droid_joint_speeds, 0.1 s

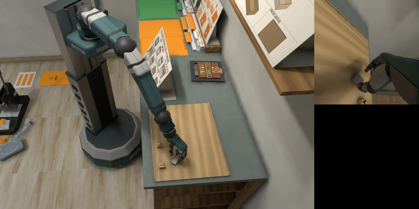R joints 12 83 55 2 -26, 772 -147 59, 5 -28 -96, 99 16 0, 23, tips 15 20 124, 15 74 125, 6 43 74. Torso joints 855. Base. Camera 1058 -658 1172, -40 49 -77, 77 63 0

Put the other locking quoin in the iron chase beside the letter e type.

[0.01, 0.01, -0.04, 0.06, 0.00, 0.76, 0.000, 0.000, 0.000, 0.000, 0.000, 0.000, 0.000, 0.000, 0.000, 0.000, 0.000, 0.000, 0.00]
